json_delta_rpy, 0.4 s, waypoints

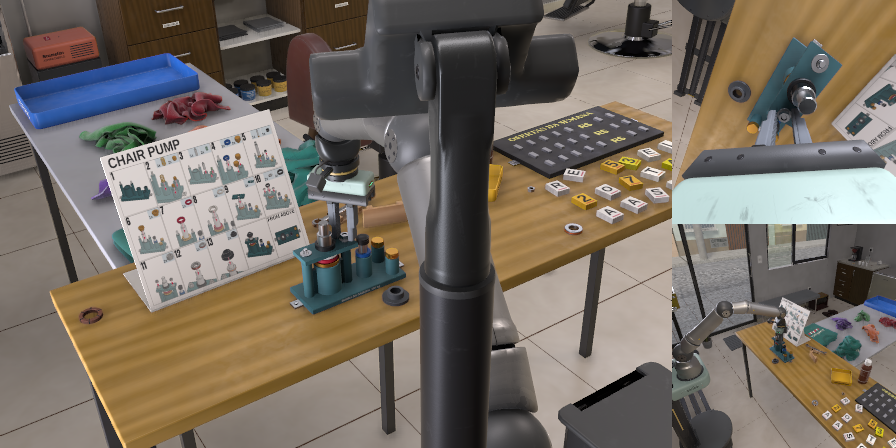R 652 -165 119, 0 0 -100, 79 61 0, 20. Base. Camera -425 437 861, 76 -41 -51, -51 -86 -6

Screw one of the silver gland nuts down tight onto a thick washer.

{"arm": {"position": {"x": 0.0, "y": 0.3, "z": -0.6}, "rotation": {"roll": 0.0, "pitch": 0.0, "yaw": -1.4}, "grip": 0.00}}
